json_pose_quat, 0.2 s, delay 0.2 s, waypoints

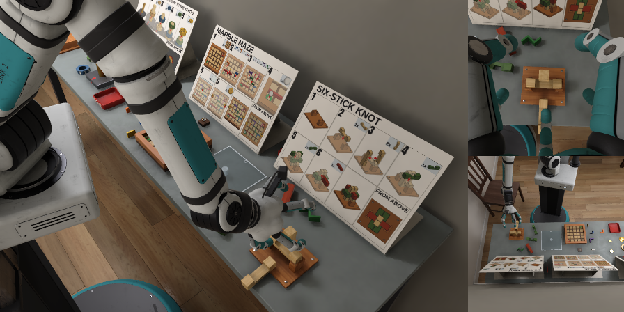R 528 -217 188, 70 17 -69, -37 -74 -56, 116, tips 0 -66 147, 63 -21 147, 39 54 147, -39 53 146, -63 -21 147. Base. Camera 210 -630 862, 31 66 -69, 91 -42 0
{"arm": {"position": [0.528, -0.217, 0.188], "rotation": [0.211, -0.872, 0.292, -0.333], "gripper": 0.116, "thumb": [0.000, -0.066, 0.147], "index": [0.063, -0.021, 0.147], "middle": [0.039, 0.054, 0.147], "ring": [-0.039, 0.053, 0.146], "little": [-0.063, -0.021, 0.147]}, "base": [0.000, 0.000, 0.000]}

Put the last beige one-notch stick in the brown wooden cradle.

{"arm": {"position": [0.497, -0.227, 0.183], "rotation": [0.171, -0.892, 0.186, -0.374], "gripper": 0.086, "thumb": [0.000, -0.055, 0.147], "index": [0.047, -0.015, 0.147], "middle": [0.028, 0.039, 0.147], "ring": [-0.028, 0.038, 0.146], "little": [-0.047, -0.015, 0.147]}, "base": [0.000, 0.001, 0.000]}
